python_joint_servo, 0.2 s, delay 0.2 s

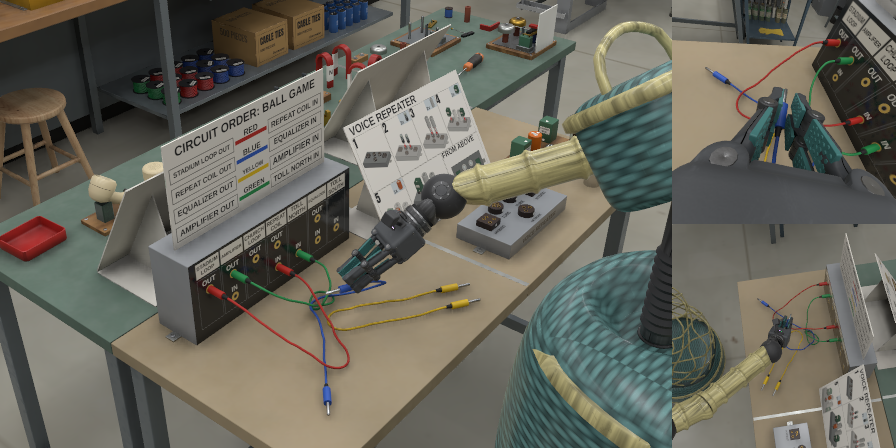R joints 100 62 63 111 -43 -27 120, 725 -165 135, 24 79 -56, 96 -29 0, 14. Torso joints 690. Camera -275 743 1139, 63 -55 -55, -66 -75 0
arm.servo_j([1.750, 1.079, 1.099, 1.944, -0.752, -0.471, 2.090])
arm.gripper.move(0.014)
torso.move(0.690)

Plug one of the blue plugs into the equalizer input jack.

arm.servo_j([1.963, 1.048, 0.828, 1.985, -0.947, -0.201, 2.465])
arm.gripper.move(0.000)
torso.move(0.688)
